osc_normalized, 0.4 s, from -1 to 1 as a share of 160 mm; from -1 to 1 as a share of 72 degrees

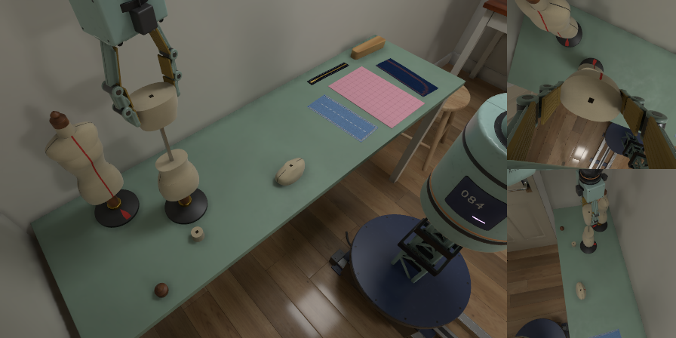R 672 -567 420, 0 0 -100, -97 -25 1, 100. Camera 838 -38 858, -39 -47 -80, -77 64 0

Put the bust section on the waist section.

[0.001, -0.002, -0.044, 0.000, 0.000, 0.000, -0.03]
